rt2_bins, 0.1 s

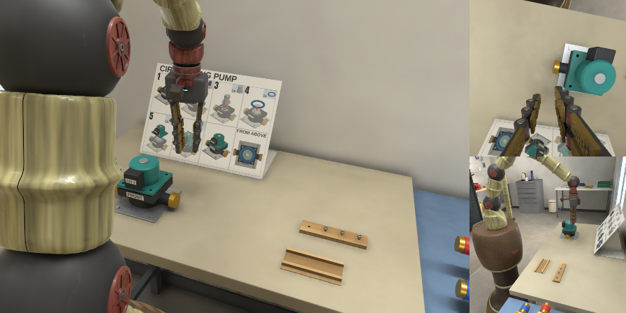R 553 309 175, 0 1 -100, -48 88 1, 26. Base. Camera -78 -266 618, 72 49 -49, 58 -81 4

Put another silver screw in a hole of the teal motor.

0 135 107 123 128 129 124 205 128 128 128
